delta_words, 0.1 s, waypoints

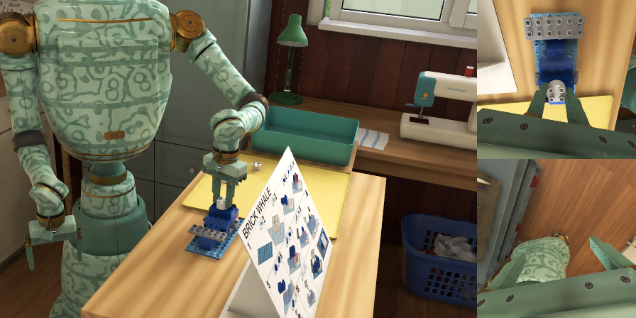R -428 866 1126, 0 100 0, -92 0 -39, 110. L 6 685 1185, 0 100 0, -82 0 58, 30. Base. Camera 1579, 3 43 90, 100 -7 0

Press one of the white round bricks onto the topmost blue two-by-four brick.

R right 0 L down 6 ccw 1 close 30 B500500500
